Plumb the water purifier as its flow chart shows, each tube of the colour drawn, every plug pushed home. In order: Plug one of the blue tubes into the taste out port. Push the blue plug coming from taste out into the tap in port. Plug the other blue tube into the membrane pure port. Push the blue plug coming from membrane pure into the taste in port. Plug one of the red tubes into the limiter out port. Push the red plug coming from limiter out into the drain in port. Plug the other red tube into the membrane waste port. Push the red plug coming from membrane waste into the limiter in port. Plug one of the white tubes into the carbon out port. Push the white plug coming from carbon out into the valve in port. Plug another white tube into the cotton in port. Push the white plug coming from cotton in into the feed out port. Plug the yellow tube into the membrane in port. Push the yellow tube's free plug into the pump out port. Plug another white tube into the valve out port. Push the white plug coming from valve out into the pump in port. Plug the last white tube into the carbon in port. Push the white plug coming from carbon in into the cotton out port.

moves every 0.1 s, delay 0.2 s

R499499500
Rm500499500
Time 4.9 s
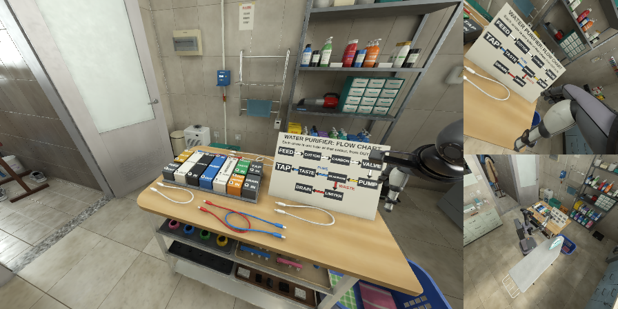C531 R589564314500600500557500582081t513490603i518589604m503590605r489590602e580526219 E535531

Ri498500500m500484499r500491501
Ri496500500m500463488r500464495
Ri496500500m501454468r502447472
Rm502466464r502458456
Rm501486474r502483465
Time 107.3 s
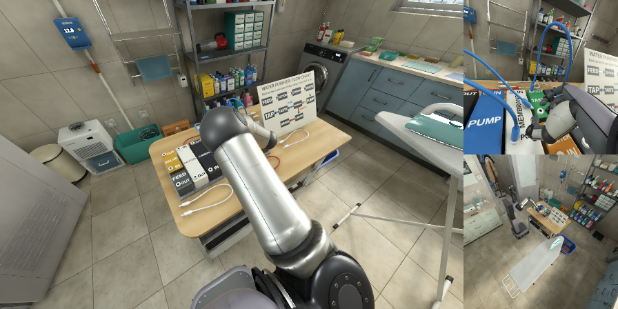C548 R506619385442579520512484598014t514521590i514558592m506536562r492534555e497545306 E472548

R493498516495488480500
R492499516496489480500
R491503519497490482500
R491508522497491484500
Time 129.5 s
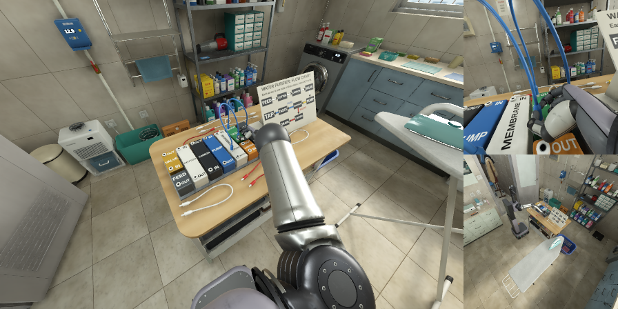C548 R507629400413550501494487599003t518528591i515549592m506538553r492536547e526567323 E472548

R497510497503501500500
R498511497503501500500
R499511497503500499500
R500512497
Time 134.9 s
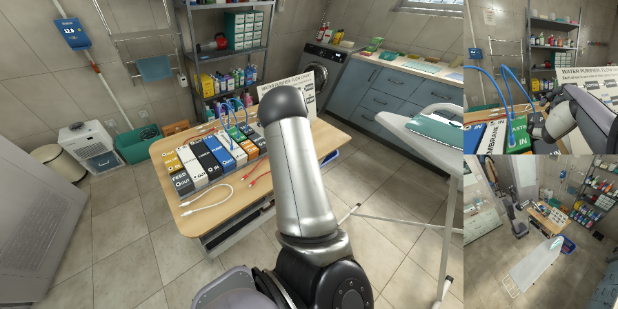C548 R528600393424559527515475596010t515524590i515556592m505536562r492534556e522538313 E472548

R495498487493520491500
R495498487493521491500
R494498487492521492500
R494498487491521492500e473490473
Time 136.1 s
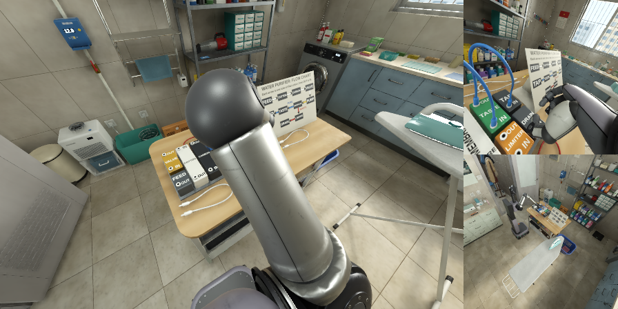C548 R525600382472586543572489568010t515524590i515556592m505536563r492534556e498523289 E472548

R496498489489520498500
R495498489488520498500e512496505
R495498488488520498500e510499507
R495499488488521499500
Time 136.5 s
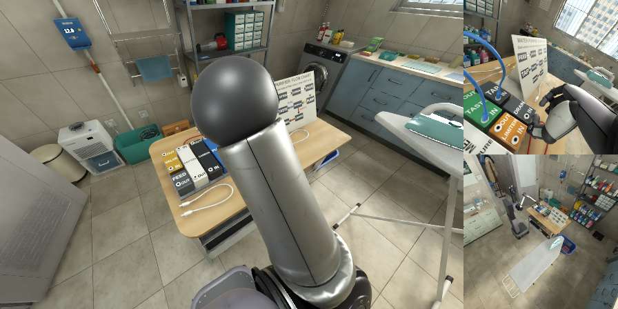C548 R524600378486592537586493550010t515524590i515556592m505536563r492534556e501520287 E472548

R496499488488521500500
R496499488488521501500
R496499488489520502500
R496500488489520502500
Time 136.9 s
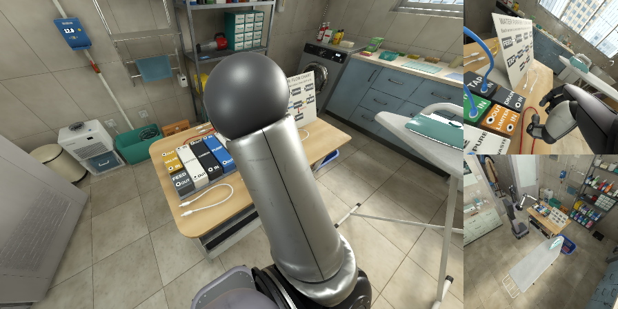C548 R522599374495596526596498528010t515524590i515556592m505536563r492534556e504520290 E472548

R496499488489520503500
R496499488489521504500
R497499488489521504500
R497500488489521505500
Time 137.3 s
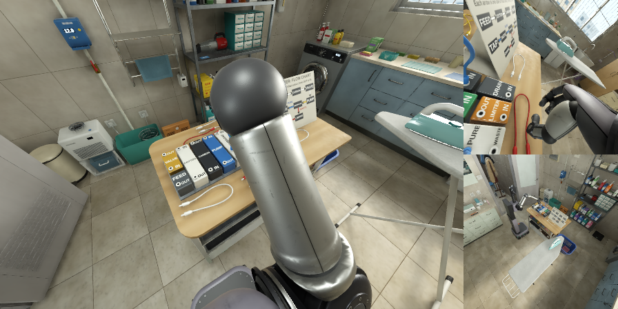C548 R521600370497599514600502504010t515524590i515556592m505536563r492534556e505523294 E472548

R497499488490520505500
R497499488490520506500
R497499487491520507500
R497500487491520507500
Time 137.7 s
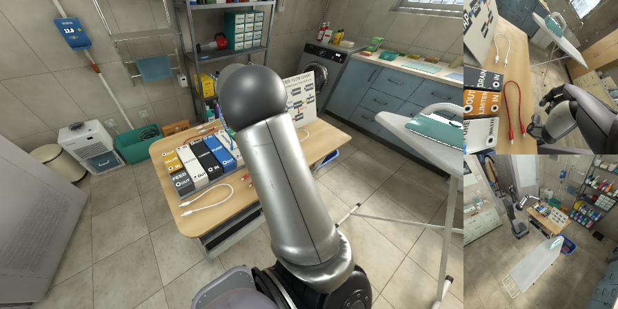C548 R520600365494600502597507479010t515524590i515556592m505536563r492534556e507526299 E472548

R498500487492520508500
R498503487492520508500
R498512487494518508500
R497525486495515506500
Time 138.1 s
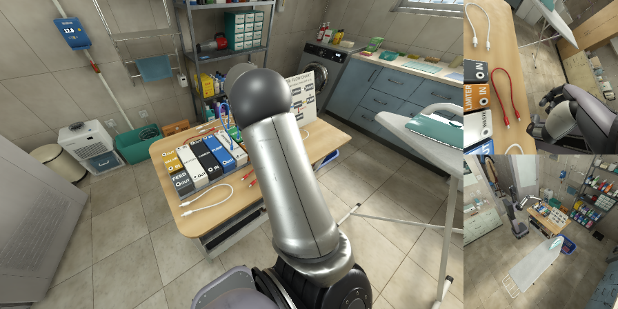C548 R519600361485599494589511455010t515524590i515556592m505536563r492534556e511528303 E472548

R496540485496511505500
R495553484497508504500
R496561484498507503500
R496564484498506503500
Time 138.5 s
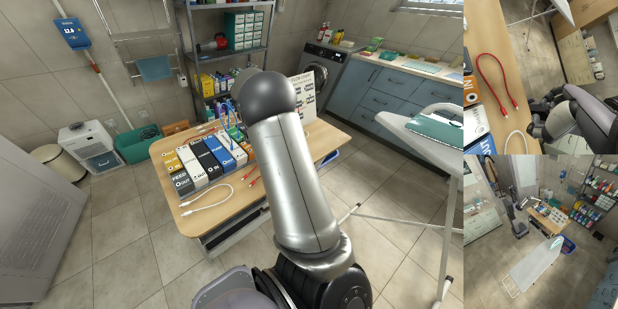C548 R518607357476597492578514439010t515524590i515556592m505536563r492534556e513530306 E472548

R497563485499506503500
R497559486499505503500
R497548488499504502500
R497534491
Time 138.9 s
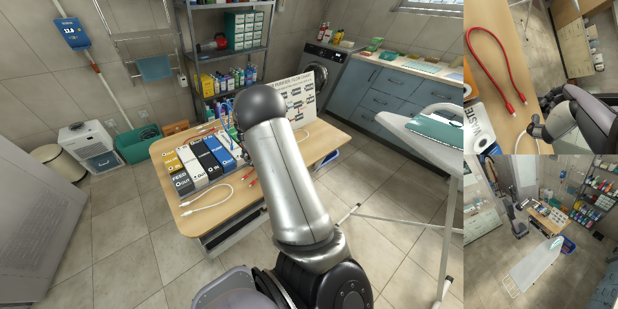C548 R517628352472595491572515432010t515524590i515556592m505536563r492534556e512538311 E472548

R498518494
R499507497
hold
hold
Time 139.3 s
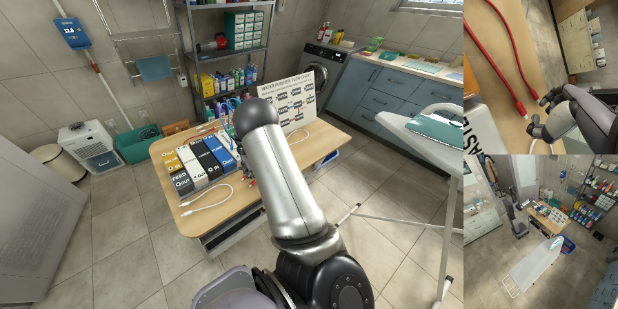C548 R516642348470595491569515430010t515524590i515556592m505536563r492534556e512545314 E472548

hold
R501505502
R502511505501500499500
R503518507
R503520507502500499500
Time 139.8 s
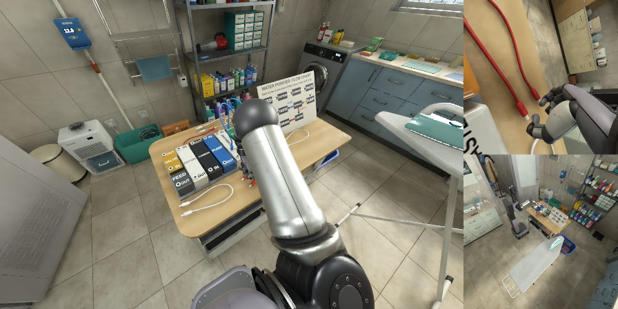C548 R516643349470595491569516430010t515524590i515556592m505536563r492534556e512545314 E472548

R502518505
R500512502
R499506500
hold
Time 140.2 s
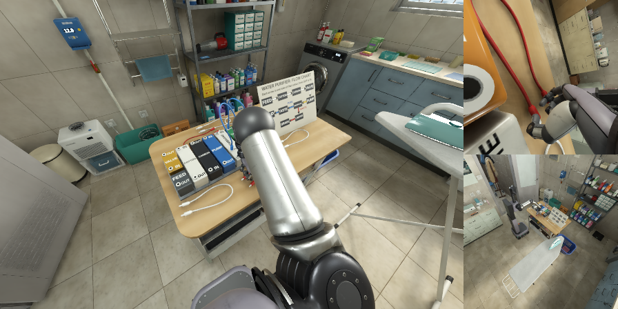C548 R517650351471595492570516430010t515524590i515556592m505536563r492534556e512551317 E472548

hold
Rt500504500i500496500
Rt500505500i500495500
Ri500495500
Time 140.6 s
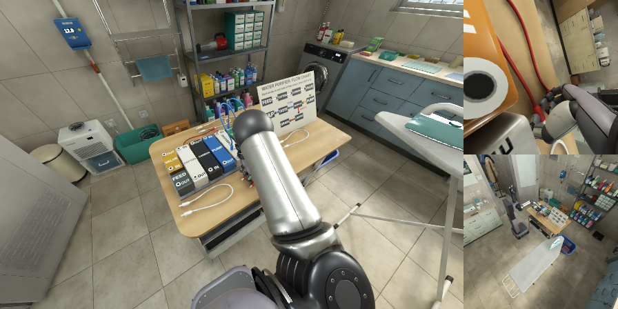C548 R517651352471595492570516430010t515524590i515556591m505536563r492534556e512553317 E472548

Ri501495500
Rt500497500i500499500
Rt500500499i500498499m500500499r500500499
Rt501504497i501496497m500500497r500500497
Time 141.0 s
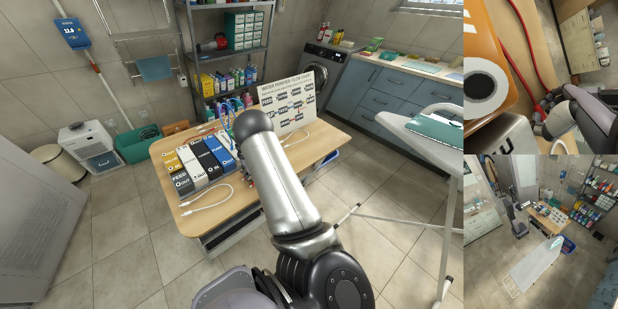C548 R517651352471595493570516430004t515527591i515551592m505536562r492534556e512553317 E472548

Ri501495497
R500499499m500500497r500500497
Rt500505499i501494498m500500497
Rt500504499i501495499r500500498
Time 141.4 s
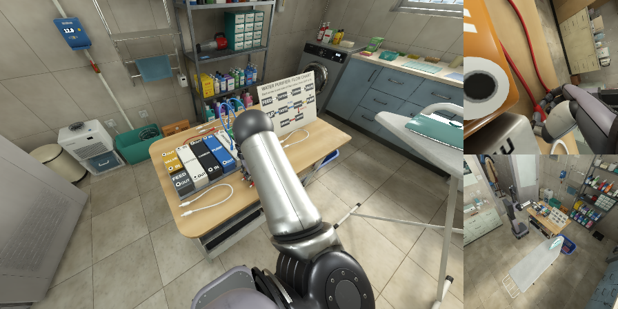C548 R517651351471595493570516430003t515527590i515549591m505536560r492534554e512553317 E472548

Rt499502499i500497499m500500497r500500498
Rt500502499i500498499r500500498
Rm500501498r500501498
Rm500501500r500501499
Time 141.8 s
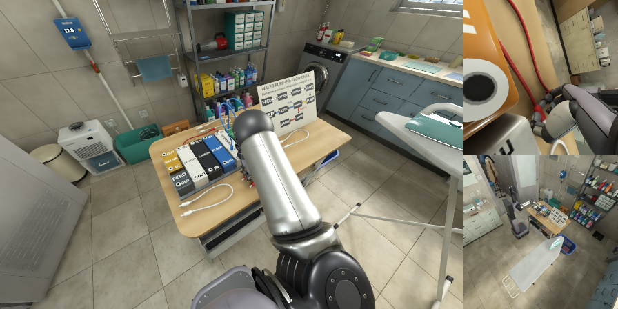C548 R517651351471595493570516430003t515527590i515549592m505536557r492534551e512553317 E472548

Rt500501500i500499500m500500501r500500501
Rt500499500i500501500
Rt500498500i500502500
Rt500496500i500503500
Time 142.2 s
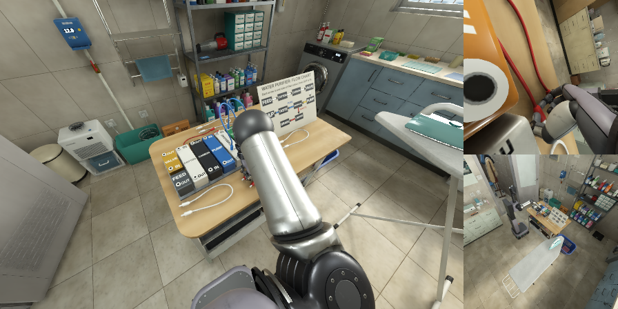C548 R517651352471595493570516430004t515526590i515549592m505537556r492534550e512553317 E472548

Rt500497500
Rt500499500
Rt500501500i499502500
hold
hold
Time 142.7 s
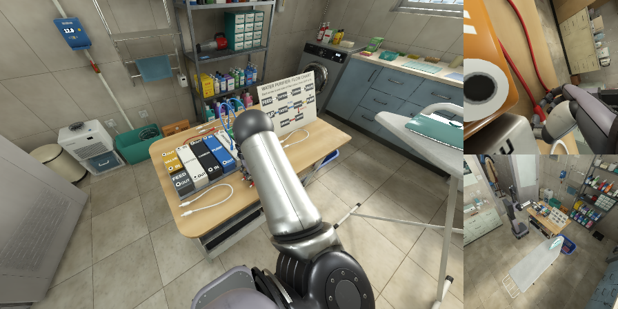C548 R517651352471595493570516430009t514523590i515553591m505537556r492534551e512553317 E472548

Rt500504500i500497500m500500506r500500505
Rt500505500i500496500
Ri500495500
Rt500498500i500497500
Rt500500499i500498499
Rt501503498i501497498m500500498r500500498
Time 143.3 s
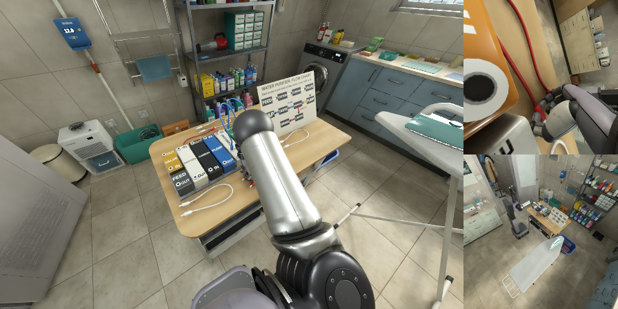C548 R517651352471595493570516430004t514527590i515550592m505537562r492534555e512553317 E472548

Rt501506497i501496497m500500497
Rr500500497
Rt501506498i501494498m500500497
Rr500500498
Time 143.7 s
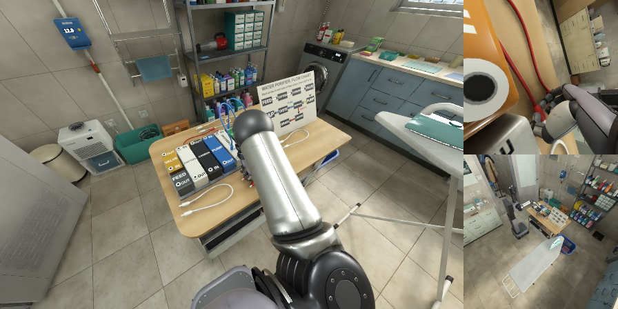C548 R517651351471595493570516430004t515527590i515549591m505537560r492534554e512553317 E472548

Rm500500497r500500498
Rt501507498i501494497r500500498
R499498499t501509497i501492496m500500497r500500498
R500495499t501514493i502488492r500501498e504496500
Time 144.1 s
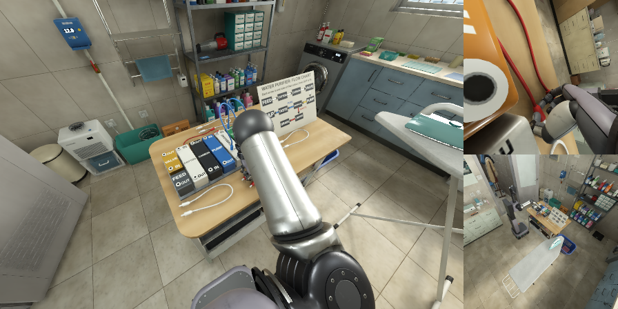C548 R517651352471595493570516430004t515527590i516549592m505537557r492534551e512553317 E472548

R500489499t502517491i503485490m500501498r500501498
R500478499502500501500t502515492i503486491r500501498
R500466500504501501500t501511495i501489494m500501498r500501498
R501453502508501503500t501508497i501491496
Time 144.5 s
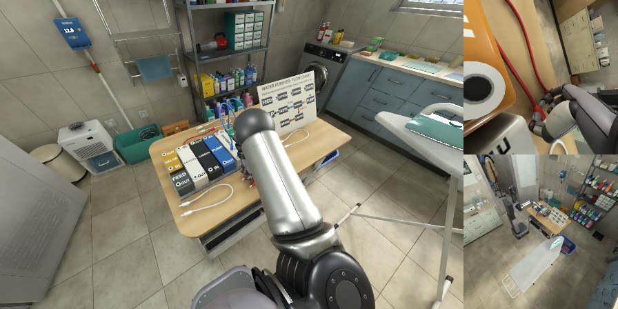C548 R517650351471595493570516430003t515528590i516549592m505537554r492535549e513552317 E472548

R502443503511502504500r500501499
R503436504514502505500t501509496
R503433505515502505500i502492495
R502431505516502505500
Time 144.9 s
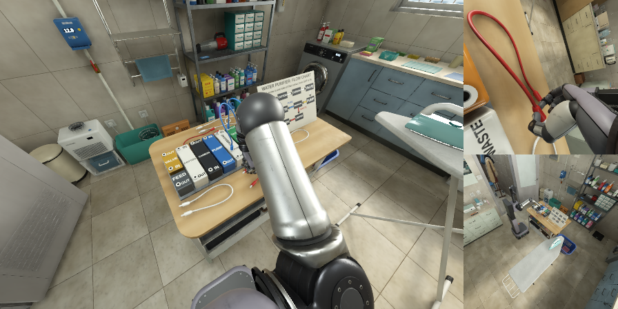C548 R517636353468595500568524431004t515527591i515549592m505538552r492536547e514539312 E472548

R502431506516502506500e516456461
R502431506516500505500e516461461
R503432507516498504500
R503432507516494502500
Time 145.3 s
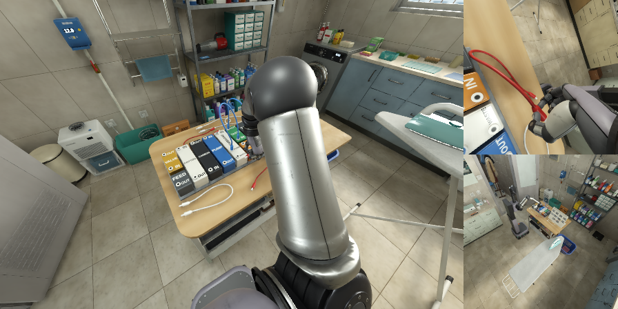C548 R518613355462591519564540435003t515528591i516549592m506538552r492536547e518522299 E472548

R502432509517490500500
R502432509518488498500
R502433510518487497500
R503432510518487496500e507487470
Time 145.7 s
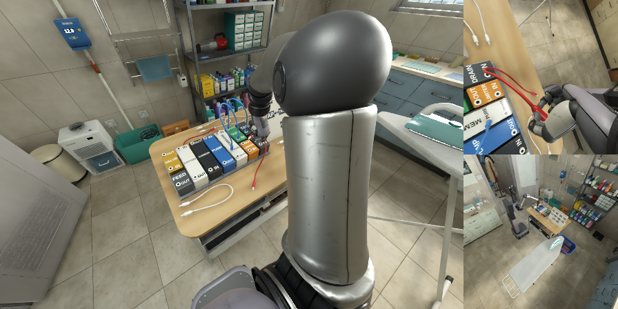C548 R519590359457584533566554448003t515528591i516548592m506538552r492536547e522512286 E472548

R503432510518487495500e509489473
R503432510518487494500
R502432510518487494500e500494478
R501434511518488495500e490497482
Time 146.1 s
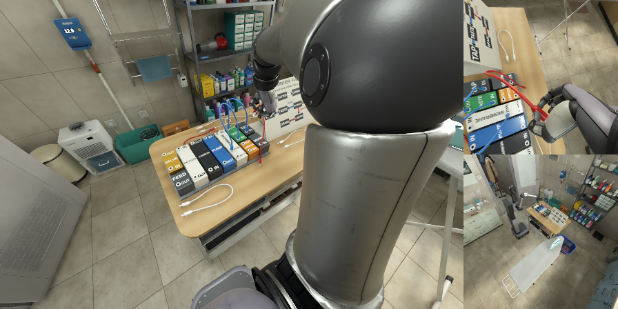C548 R520567363454578544574560471003t515528591i516548592m506538552r492536547e524507275 E472548

R500439512519490495500i501491495e485499486
R497451517520492497500t501511494i501489493m500500501e488500491
R494465522521495500500t502513493i502488492
R492481528521499503500t502515492i501486490
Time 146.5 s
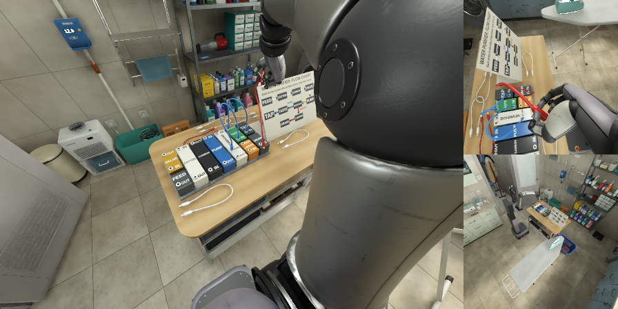C548 R521544367452570553581559495003t515528591i516548592m506538552r492536547e522505269 E472548

R490492532522502506500t502516491i499485489
R487499535522503508500t503518490i503484488
R486503535522503508500i504484489
R488510532521502507500
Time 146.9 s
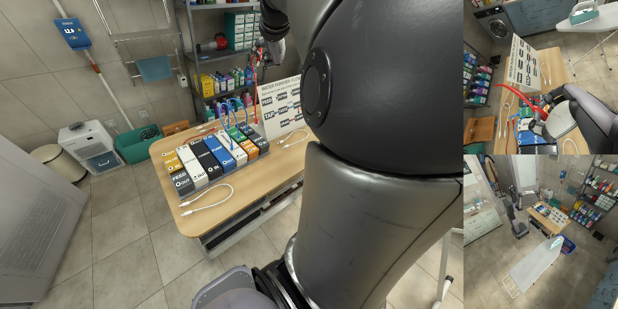C548 R519535377449555566580559512003t515528590i515548592m505538553r492536547e520505269 E472548

R490519527519501504500
R493534519515500501500
R495547511511499497500
R497559504508498494500
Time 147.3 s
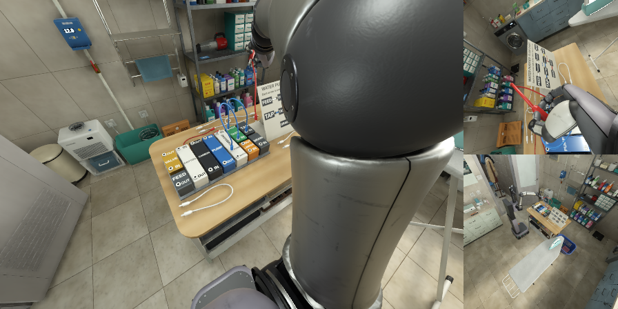C548 R515537389447533578575561525003t515528591i515548592m505538553r492536547e519507273 E472548

R498565500507498492500
R499568499506498492500
R499568499506498492500
R499567499506497492500
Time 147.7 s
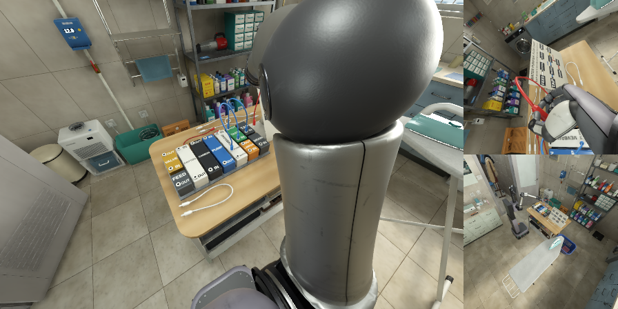C548 R514555392447526581577554533002t516528591i515548592m505538553r492536547e516509277 E472548

R499567498506497491500e482524533
R500563498506497490500e477529533
R500559499507497489500e473535532
R499554499508496487500e473539530
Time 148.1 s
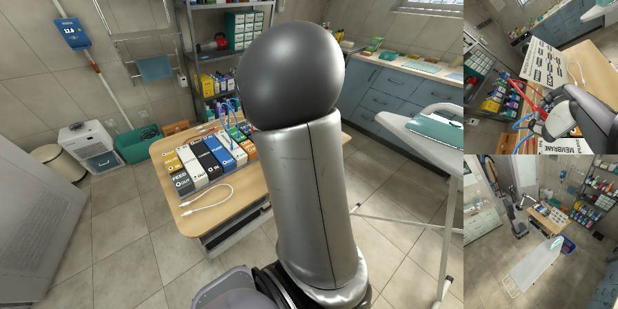C548 R514579392447526581581544539002t516528591i515548592m505538553r492536547e511515287 E472548

R499551499509496486500e473543528
R499549498510495486500e473547526
R499548498510495486500
R500546499509496486500
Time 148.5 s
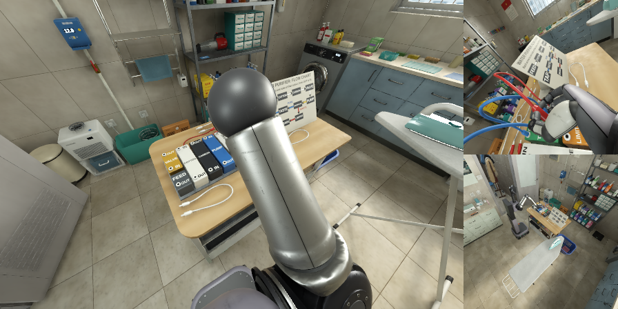C548 R514598392447526581584528546003t516528591i515549592m505538553r492536547e502528297 E472548

R500543499509496486500
R500534499507497489500
R500525498505498492500
R500513498503499496500
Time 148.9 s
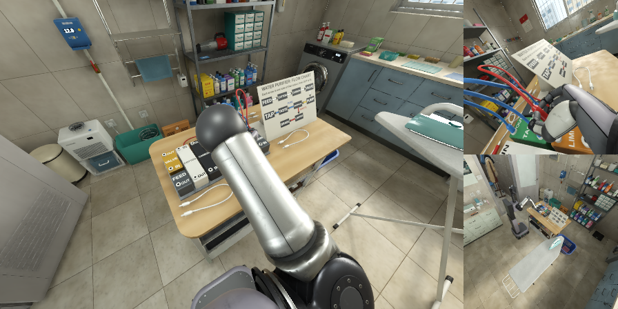C548 R514615392447526581585509552003t516528591i515549592m505538553r492536547e495545305 E472548

Rt501517490i504483488
hold
hold
R498504502502500499500
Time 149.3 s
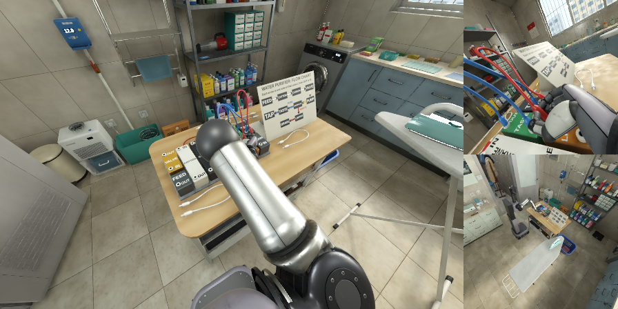C548 R514622392447526581584500554003t516528591i515548592m505538553r492536547e493552307 E472548

R496509505503499497500
R495513507504499496500e496523504
R495513506504499496500
R496510503503499498500
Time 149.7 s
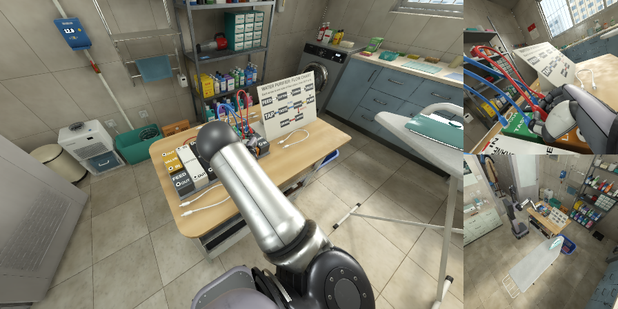C548 R513623392447525581584498555003t516528591i515548592m505538553r492536547e493555308 E472548

R497507501
hold
hold
hold
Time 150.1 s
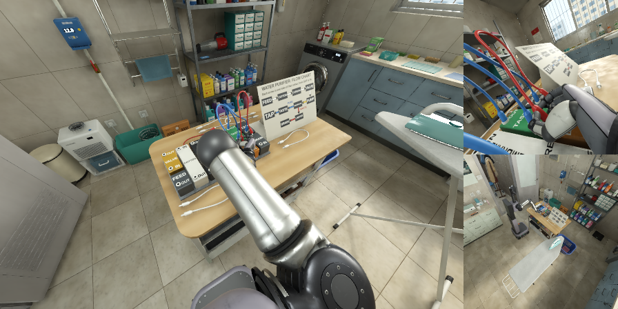C548 R512627394447524582583494556003t516528591i515548592m505538553r492536547e492560309 E472548

hold
hold
R500500499
hold
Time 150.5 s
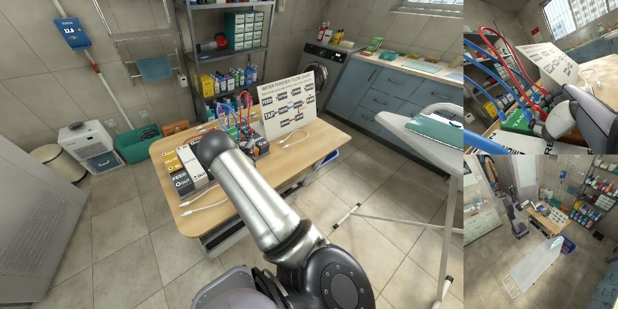C548 R512627394447524581583494556003t515528591i515548592m505538553r492536547e492561309 E472548

hold
R502499496495500496500t500515491i503484489
R504499492489500492500t500513493i503486491e501481496
R506498489484500489500t499512494i502487492e504472495
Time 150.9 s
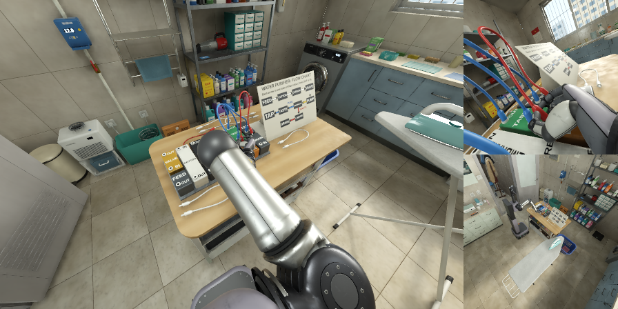C548 R512627394447524581583494556003t516528591i515548592m505538553r492536547e493561309 E472548

R506498489483500489500t499511495i502488493e505472495
R505500491487500492500t499510495i501489493
hold
Rt499509495i501490494
